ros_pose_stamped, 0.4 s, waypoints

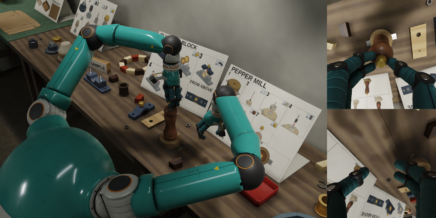R 560 -110 118, 16 32 -93, -88 47 0, 44, tips 0 -31 146, 12 30 147, -12 30 147. L 499 53 202, 0 0 -100, 31 95 0, 20, tips 0 19 146, 12 -18 146, -12 -18 147. Base. Camera -212 -753 930, 52 63 -58, 76 -65 -1
right_pose: {position: {x: 0.5596, y: -0.1104, z: 0.1175}, orientation: {x: -0.508, y: 0.842, z: 0.096, w: 0.155}}
right_gripper: {position: 0.0435}
right_thumb: {thumb_x: 0.0000, thumb_y: -0.0307, thumb_z: 0.1458}
right_index: {index_x: 0.0115, index_y: 0.0300, index_z: 0.1469}
right_middle: {middle_x: -0.0115, middle_y: 0.0298, middle_z: 0.1471}
left_pose: {position: {x: 0.4992, y: 0.0525, z: 0.2023}, orientation: {x: -0.158, y: -0.987, z: -0.002, w: 0.003}}
left_gripper: {position: 0.0201}
left_thumb: {thumb_x: 0.0000, thumb_y: 0.0193, thumb_z: 0.1458}
left_index: {index_x: 0.0115, index_y: -0.0180, index_z: 0.1463}
left_middle: {middle_x: -0.0115, middle_y: -0.0178, middle_z: 0.1467}
base: {forward: 0.0000, left: 0.0000, turn_left: 0.000}

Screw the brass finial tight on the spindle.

right_pose: {position: {x: 0.5586, y: -0.1103, z: 0.1181}, orientation: {x: -0.508, y: 0.842, z: 0.096, w: 0.155}}
right_gripper: {position: 0.0436}
right_thumb: {thumb_x: 0.0000, thumb_y: -0.0308, thumb_z: 0.1458}
right_index: {index_x: 0.0115, index_y: 0.0301, index_z: 0.1468}
right_middle: {middle_x: -0.0115, middle_y: 0.0299, middle_z: 0.1470}
left_pose: {position: {x: 0.4986, y: 0.0519, z: 0.2019}, orientation: {x: 0.150, y: -0.989, z: 0.000, w: 0.003}}
left_gripper: {position: 0.0097}
left_thumb: {thumb_x: 0.0000, thumb_y: 0.0138, thumb_z: 0.1458}
left_index: {index_x: 0.0115, index_y: -0.0145, index_z: 0.1463}
left_middle: {middle_x: -0.0115, middle_y: -0.0128, middle_z: 0.1467}
base: {forward: -0.0005, left: 0.0003, turn_left: 0.000}
